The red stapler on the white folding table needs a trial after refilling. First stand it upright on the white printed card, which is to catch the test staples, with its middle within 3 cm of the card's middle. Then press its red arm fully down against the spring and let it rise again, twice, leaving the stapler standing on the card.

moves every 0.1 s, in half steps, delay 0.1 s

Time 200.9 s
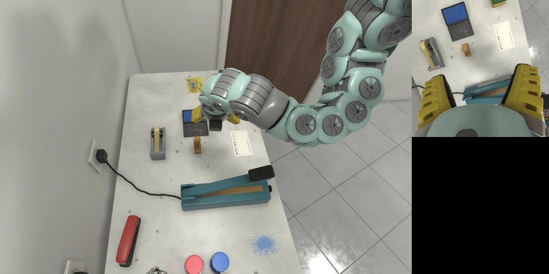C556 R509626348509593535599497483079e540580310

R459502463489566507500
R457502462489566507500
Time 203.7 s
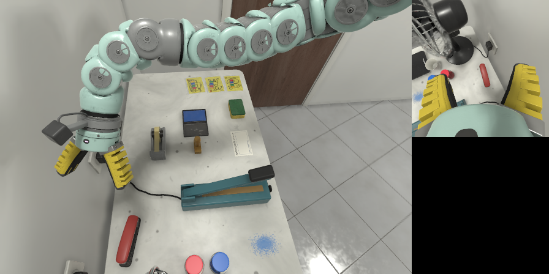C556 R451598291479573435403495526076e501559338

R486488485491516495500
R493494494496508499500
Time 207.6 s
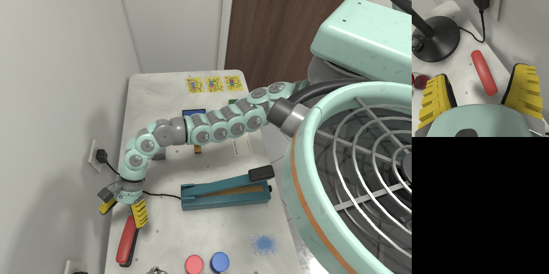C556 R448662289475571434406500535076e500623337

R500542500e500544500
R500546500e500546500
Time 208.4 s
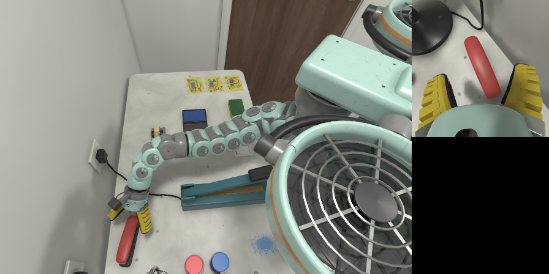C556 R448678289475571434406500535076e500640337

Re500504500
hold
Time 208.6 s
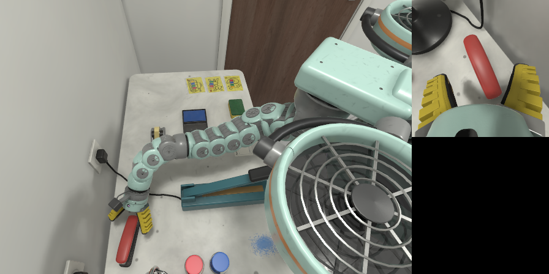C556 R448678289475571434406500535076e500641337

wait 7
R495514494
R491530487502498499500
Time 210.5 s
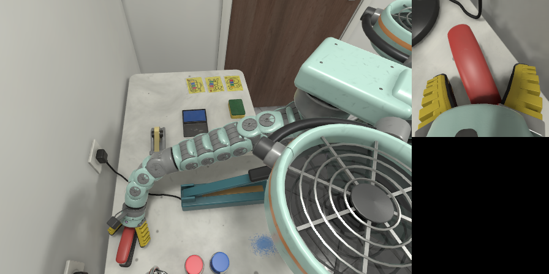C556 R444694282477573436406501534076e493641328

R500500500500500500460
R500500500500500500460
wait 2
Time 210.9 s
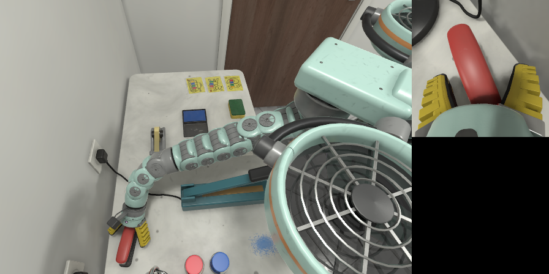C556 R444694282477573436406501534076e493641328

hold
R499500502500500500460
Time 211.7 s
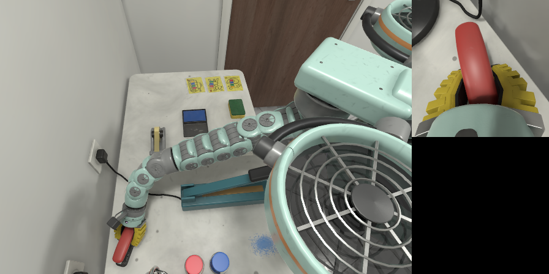C556 R444694282477573436406500534028e493641328

hold
hold
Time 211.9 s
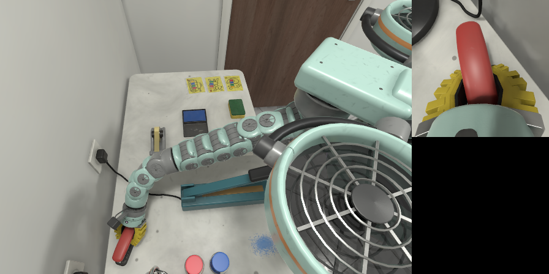C556 R444694282477573436406501534021e493641328

hold
hold
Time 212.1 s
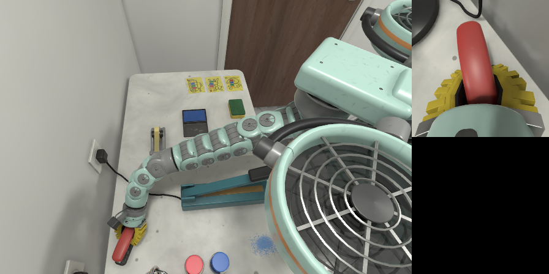C556 R444694282477573436406500534020e493641328

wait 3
R498498499
hold
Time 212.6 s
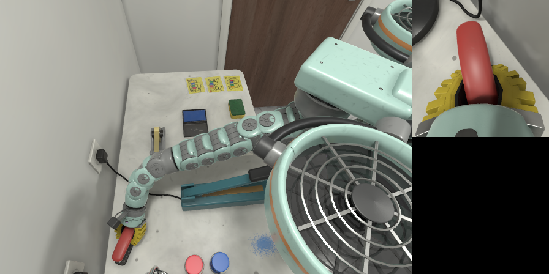C556 R444694282477573436406500534020e493641328

hold
hold
R500498500
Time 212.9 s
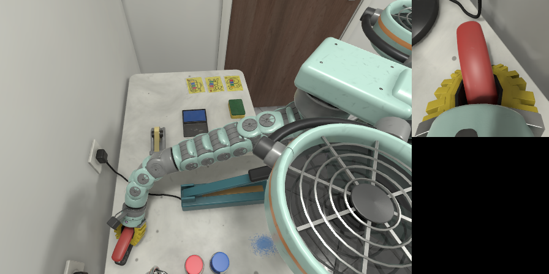C556 R444694282477573436406500534020e493641328

R500490500e500492500
R498478501e500478500
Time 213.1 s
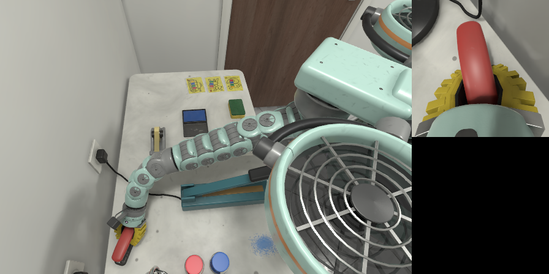C556 R444693282477573436406501534020e493641328

R498462501e499464502
R498448501e501456504
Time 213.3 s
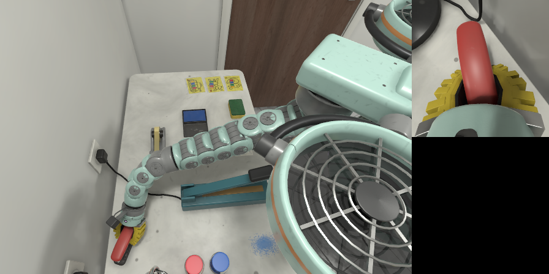C556 R444691282477573436406500534020e493639328

R500442500e500450506
R500450500e501454504
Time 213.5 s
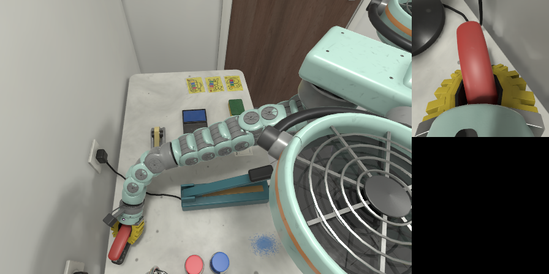C556 R444683282477573436406500534020e493632329

R500458500e499460502
R500462500e500464500
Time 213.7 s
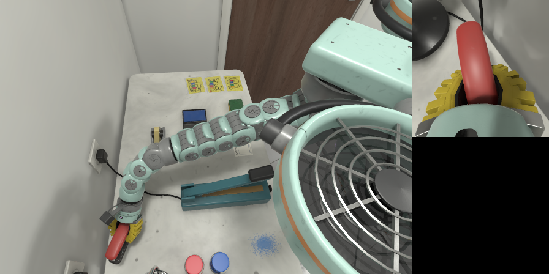C556 R444680282477573436406500534020e493629329

R500462500e501462498
R500458500e500456500
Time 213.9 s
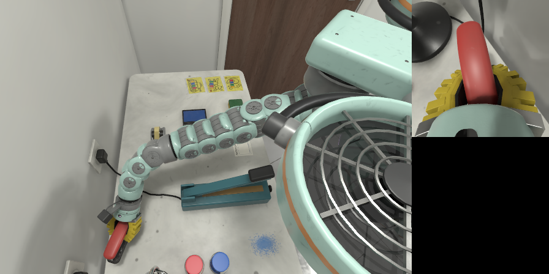C556 R444675282477573436406501534020e493624329

R500456500e500456500
R498454501e500456500
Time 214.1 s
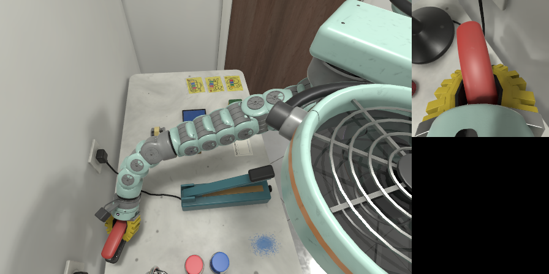C556 R444670282477573436406500534020e493619329

R500462500e499460498
R500474500e500466494
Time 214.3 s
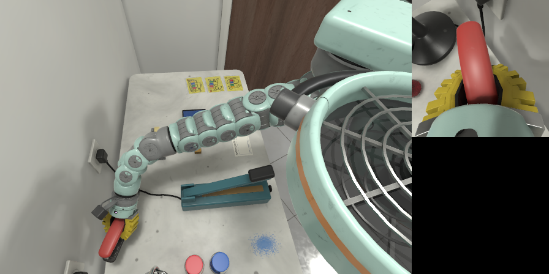C556 R444666282477573436406500534020e493614329

Re499482498
hold
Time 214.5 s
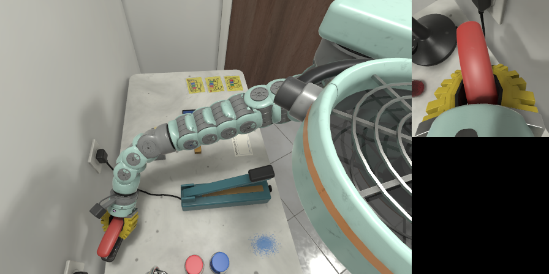C556 R444665282477573436406500534020e493612328

hold
hold
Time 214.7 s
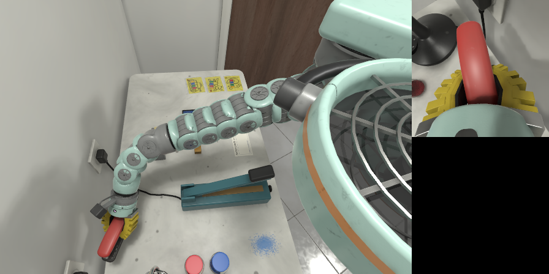C556 R445665282477573436406501534020e493613329

hold
R498498499
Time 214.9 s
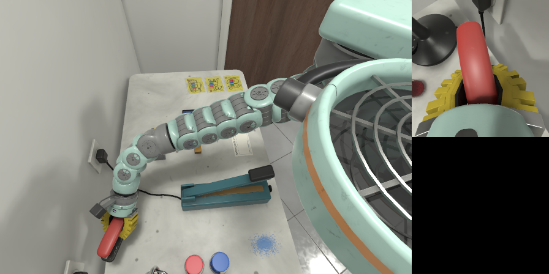C556 R444665282477573436406500534020e493612329

Re504510495
hold
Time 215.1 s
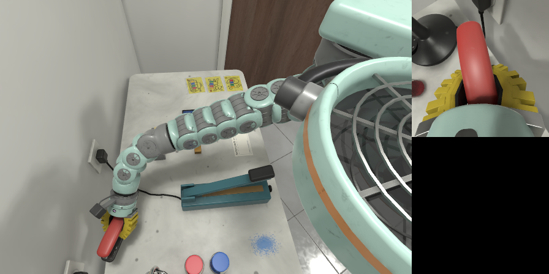C556 R444665282477573436406500534020e493613328

Re508518494
hold
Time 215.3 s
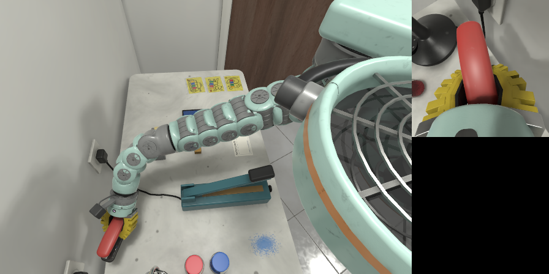C556 R444665282477573436406501534020e493614328

Re505510491
hold
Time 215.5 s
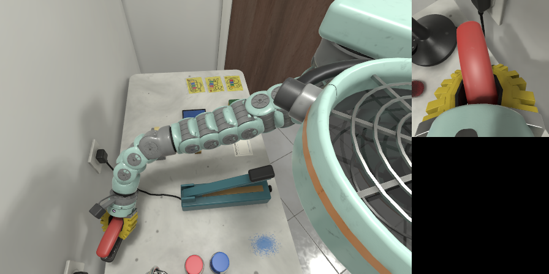C556 R444665282477573436406501534020e494616327

hold
Re501496490
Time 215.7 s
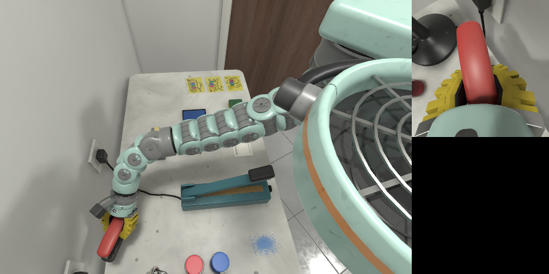C556 R444665282477573436406501534020e495616327

hold
Re499490489
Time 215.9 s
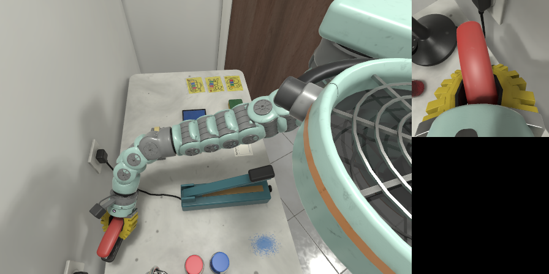C556 R444665282477573436406500534020e495616325

R499500502502498501500
Re493480489
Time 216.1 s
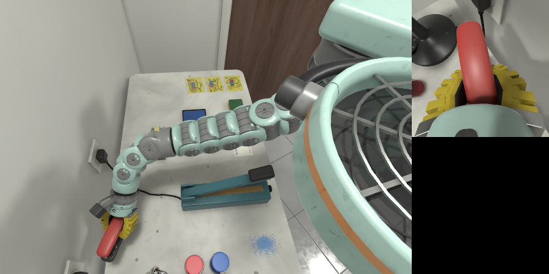C556 R444665282477573436406500534020e494614325

Re495476490
R501496502500502500500
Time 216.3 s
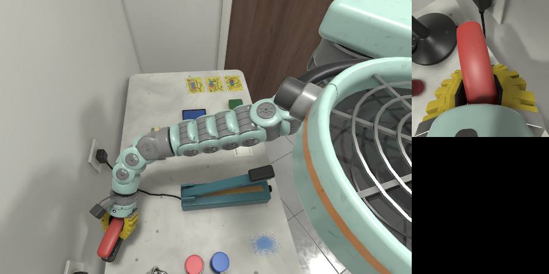C556 R444665282477573436406500533020e494613324

R509496513500500500500
R517498526
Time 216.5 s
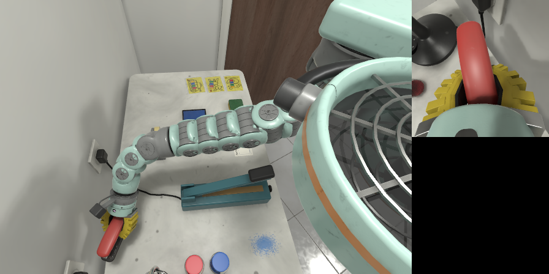C556 R445664283477573436406500534020e495613323

R525498541
R534494554500500500500
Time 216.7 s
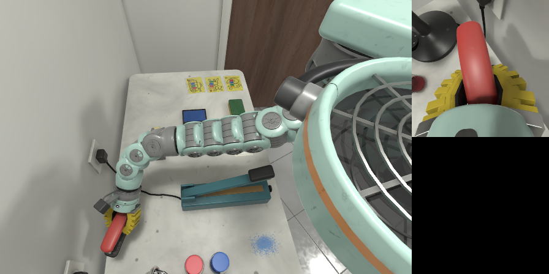C556 R447664287477573436406499534020e499617327

R545494566
R552496576498502499500
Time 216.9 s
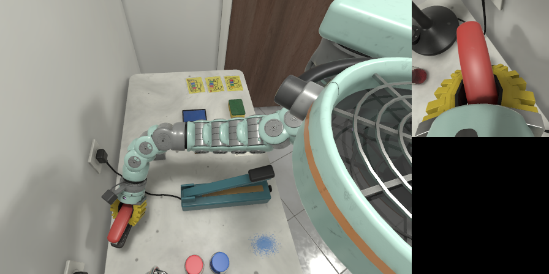C556 R451663294476573437406499534020e504622334

R559496582
R562496587499502498500
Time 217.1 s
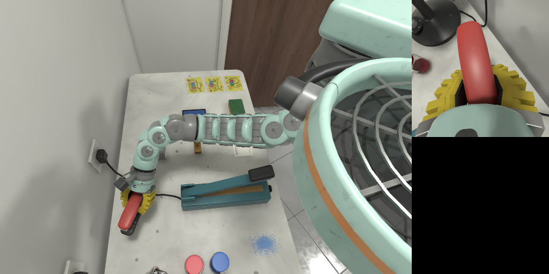C556 R456663300475573437406498534020e507624339

R565496590499502498500
R567496591499504498500
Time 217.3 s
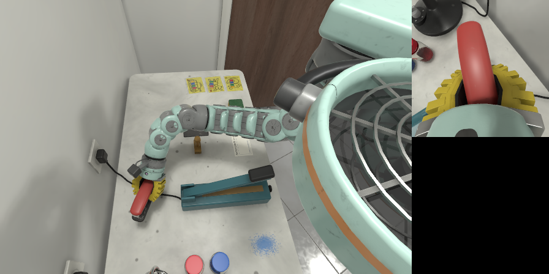C556 R462662310475574437406498535020e513627350

R567496591
R567498589497502497500
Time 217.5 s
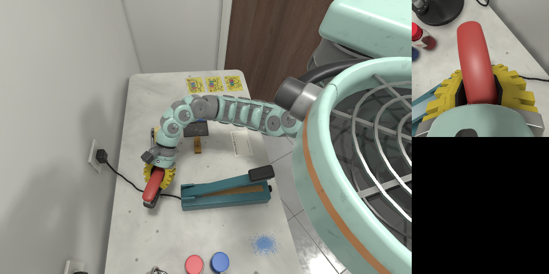C556 R470662319474574438407499536020e520628360

R570498588496504499500
R572502588
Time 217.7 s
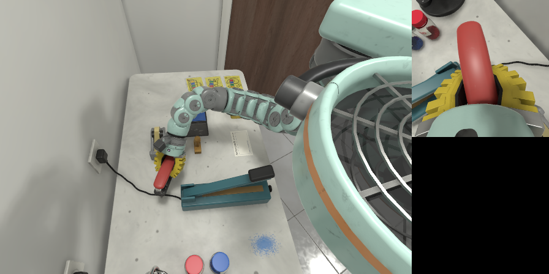C556 R478662330474574438407499538020e532628372

R572502586498504499500e581518551
R573504584
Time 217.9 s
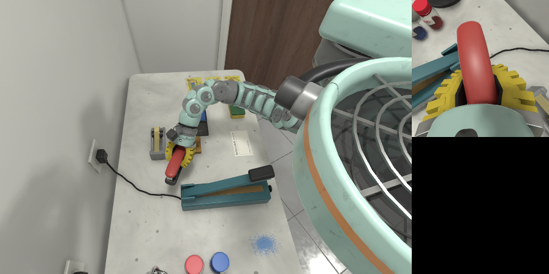C556 R486662339473574438408499539020e540629378

R573504583498504499500
R576506579498504499500
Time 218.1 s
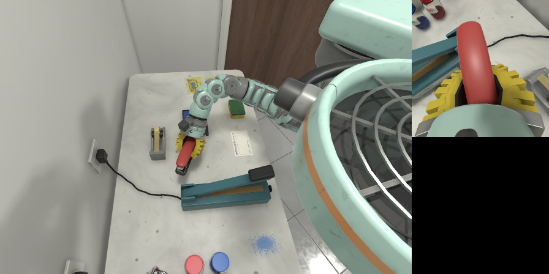C556 R492663345473574438408499539020e545630380

R581508578498504499500
R584514575498504499500
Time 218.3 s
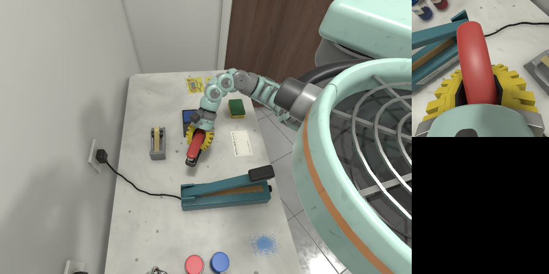C556 R500663354472574438409499540020e553630384

R586518569
R587522566498504499500
